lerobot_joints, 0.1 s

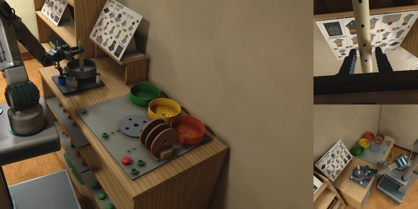R joints -100 41 -39 127 -127 59 0, 428 432 229, 95 32 0, -32 95 0, 38. Torso joints 448. Camera 21 -1099 942, 45 69 -57, 87 -48 11
{"j1.pos": -99.8, "j2.pos": 40.5, "j3.pos": -39.5, "j4.pos": 127.3, "j5.pos": -127.1, "j6.pos": 59.4, "j7.pos": 0.3, "grip.pos": 34, "t1.pos": 448.1}

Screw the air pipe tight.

{"j1.pos": -99.6, "j2.pos": 35.7, "j3.pos": -39.6, "j4.pos": 127.1, "j5.pos": -126.8, "j6.pos": 52.2, "j7.pos": -4.7, "grip.pos": 34, "t1.pos": 448.2}
